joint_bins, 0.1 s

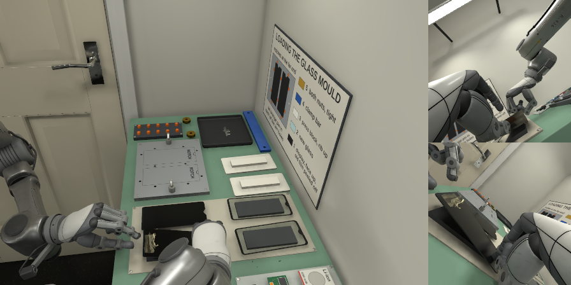R joints 38 37 -41 89 102 -47 -65, 651 -65 7, 18 45 -87, 3 88 46, 0, tips 22 47 87, 19 53 135, 7 47 80, -11 44 72. L joints 6 15 -63 97 -94 -57 102, 485 -47 41, 88 -15 -44, -44 7 -90, 10, tips 15 -32 134, 17 -69 135, 7 -47 81, -11 -44 71. Torso joints 722. Base. Camera 580 -498 611, 14 80 -58, 99 -15 2

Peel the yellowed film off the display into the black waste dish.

128 128 128 128 128 128 128 0 128 128 128 128 128 128 128 128 128 128 128 128 130 128 129 125 128 129 130 25 128 128 128 128 128 128 128 128 128 128 128 128 128 128 128 128
